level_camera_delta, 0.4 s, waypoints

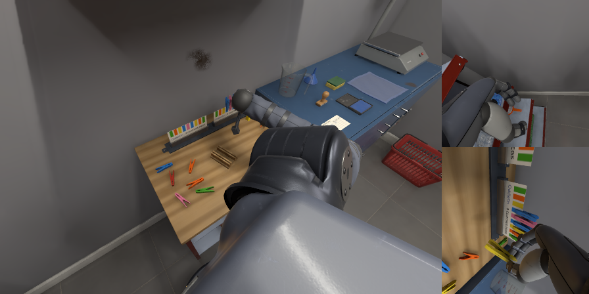R 126 516 628, 68 56 48, -70 28 66, 8, tips 15 34 124, 23 58 125, 6 56 125, -10 43 56, -22 42 51. L -610 453 -108, 0 100 0, 93 0 -35, 36, tips 15 -21 124, 24 -72 125, 6 -73 125, -10 -40 66, -21 -39 60. Base. Head -58 52. Camera 664, 0 79 62, 100 0 0

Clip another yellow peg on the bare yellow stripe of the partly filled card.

R398472508552511481492t502517494i498490497m499492496r500501500l501499500 L500500500500500500499t500501500i500500500m500500500r500500500l500500500 B500500500
